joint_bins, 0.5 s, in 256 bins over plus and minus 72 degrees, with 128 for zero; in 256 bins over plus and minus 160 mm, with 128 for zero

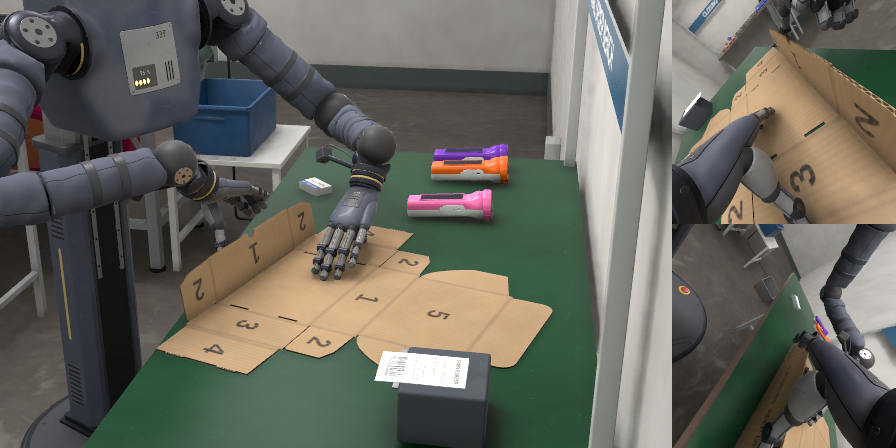R joints 43 49 -68 126 78 -50 -60, 360 -44 823, 32 25 -91, -43 90 10, 96, tips 18 -38 106, 21 130 107, 4 131 108, -13 131 104, -31 124 85. L joints 32 36 -45 99 71 -67 -42, 475 105 756, 2 -2 -100, -18 98 -2, 96, tips 19 38 105, 26 -138 103, 5 -146 109, -14 -131 110, -36 -120 88. Torso joints 647. Base. Camera 1453 -1186 1478, -57 74 -37, 79 61 -1

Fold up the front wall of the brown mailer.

133 113 127 100 131 127 114 255 126 129 128 128 128 128 128 128 128 128 128 128 128 128 128 131 126 128 122 130 127 124 255 128 128 128 128 128 128 128 128 128 128 128 128 128 128 128 128 128 128 128
